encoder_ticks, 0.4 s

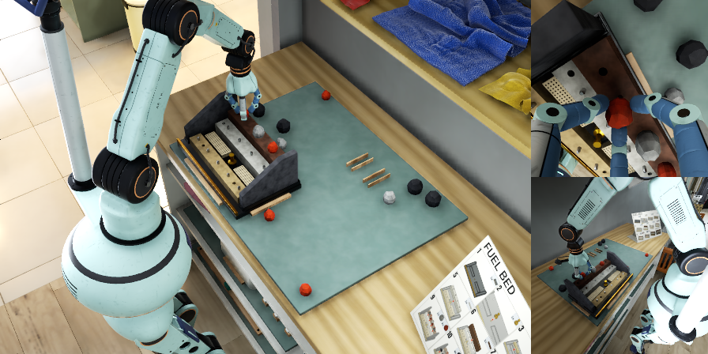R joints -27 29 103 -4 44 90, 435 224 132, 0 0 -100, 49 -87 0, 27, tips 0 -21 146, 18 11 146, -20 11 146. Torso joints 309. Base. Camera -273 -1142 1436, 34 61 -72, 85 -53 -5
1740,2374,3225,2006,2544,3075,27,0,-21,146,18,11,146,-20,11,146,309,0,0,2048

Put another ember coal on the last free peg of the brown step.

1744,2380,3218,2019,2545,3060,12,0,-15,144,11,6,143,-13,8,143,309,0,0,2048
